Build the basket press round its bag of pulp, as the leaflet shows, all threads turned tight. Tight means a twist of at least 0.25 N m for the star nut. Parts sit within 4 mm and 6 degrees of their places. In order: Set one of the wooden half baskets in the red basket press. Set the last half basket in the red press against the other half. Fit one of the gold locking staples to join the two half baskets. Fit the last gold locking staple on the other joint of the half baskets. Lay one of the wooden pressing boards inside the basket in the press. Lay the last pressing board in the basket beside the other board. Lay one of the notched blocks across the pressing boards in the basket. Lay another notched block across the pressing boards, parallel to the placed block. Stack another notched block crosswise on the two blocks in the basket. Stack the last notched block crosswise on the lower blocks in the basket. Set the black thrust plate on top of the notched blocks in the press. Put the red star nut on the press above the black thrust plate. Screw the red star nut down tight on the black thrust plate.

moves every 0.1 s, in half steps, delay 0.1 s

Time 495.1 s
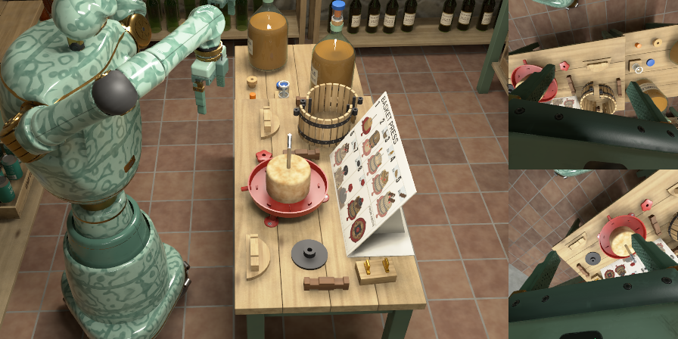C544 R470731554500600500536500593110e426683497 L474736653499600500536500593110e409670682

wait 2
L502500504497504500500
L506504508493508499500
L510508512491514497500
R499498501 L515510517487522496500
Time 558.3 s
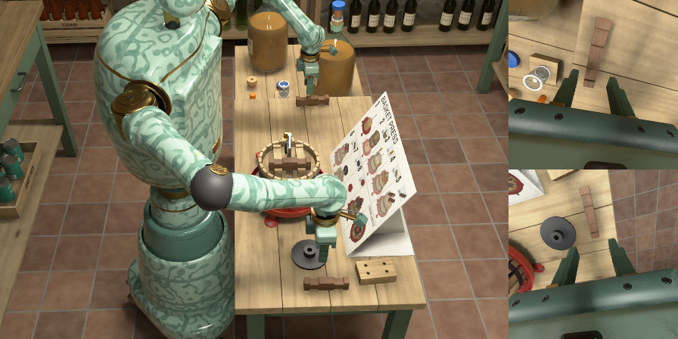C544 R539798482500600501499501400046e476715460 L545821683500600500506500400044e494722710

hold
L497500500
L492512500
L484528499500498500500
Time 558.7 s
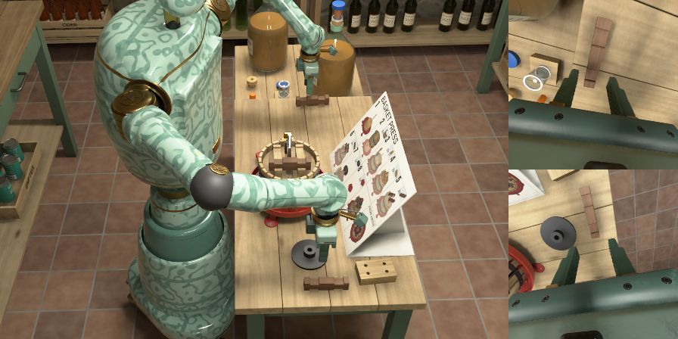C544 R539798482500600501499501400046e476715460 L544821683500600500506500400044e494722710

L483542498
L484546499500498500500
L490542499
L497534500
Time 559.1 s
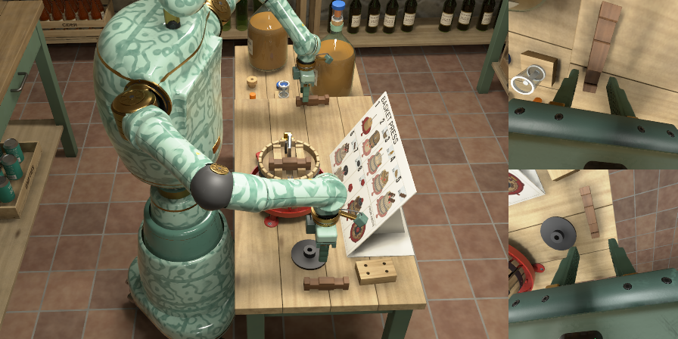C544 R539798482500600501499501400046e476715460 L541831682500600500508500400044e495725709

L500518500
hold
hold
L500498500500500500460
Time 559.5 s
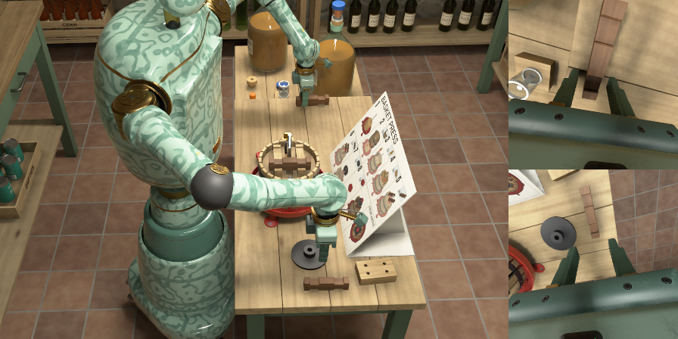C544 R539798482500600501499501400046e476715460 L541834682500600500508500400044e497728708

L500498500500500500460
L500500500500500500471
hold
R500502500 L499496499
R499522501 L499484499
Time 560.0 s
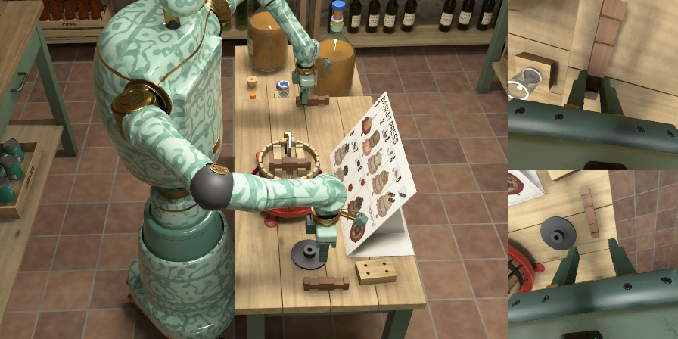C544 R539798482500600501499501400046e476715460 L541834682500600500508500400021e497728708

R499546501 L498468493
R499572501 L493456469
R499588501 L488450442500502500500
R497578500 L484448421
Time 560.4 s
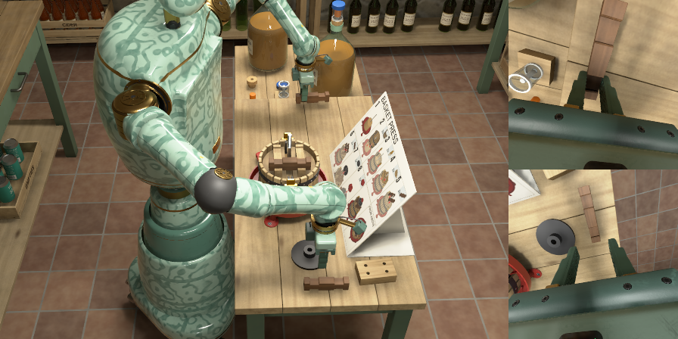C544 R539808483500600500499500400046e478720461 L540828679500600500508500400021e495725709

R497554503 L479450409
R499526501 L480452404500502500500
R500508500 L480454404
L480452402499502501500
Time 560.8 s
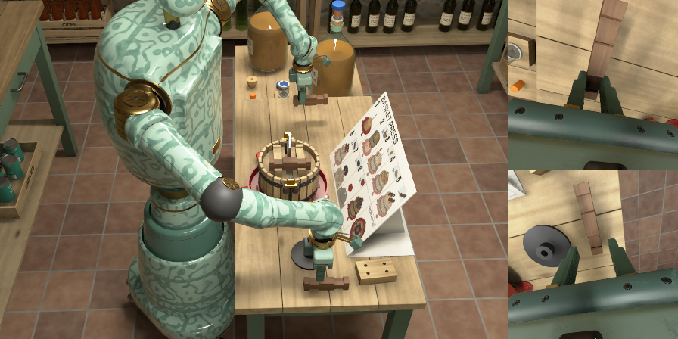C544 R538821483500600500499500400046e480728464 L537817661500600500507500400021e497725709

L480450402499502501500
L482448403
L480450404500502500500e558522459
L477448404
